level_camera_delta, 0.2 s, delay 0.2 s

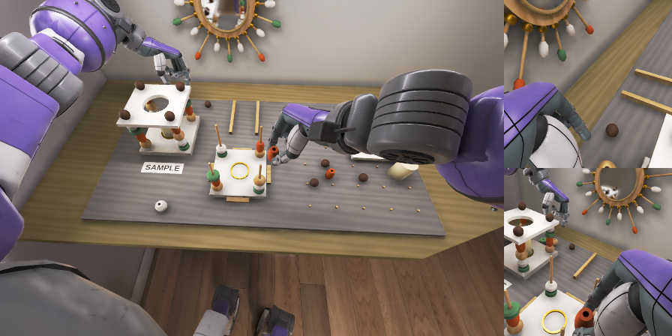R 43 311 221, -40 92 -7, -17 0 98, 7, tips 15 31 124, 16 62 125, 7 44 62, -11 42 56. L -221 397 532, 21 90 -39, -67 -16 -72, 23, tips 15 -21 124, 15 -74 125, 6 -43 74, -10 -40 66. Base. Head 20 59. Camera 493, 0 86 51, 100 0 0

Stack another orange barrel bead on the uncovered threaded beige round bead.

R500500500500500500493t501515496i502486496m500500500r500500500 L498534502499495502501t500500500i500501500m500500500r500500500 B500500500 E500499
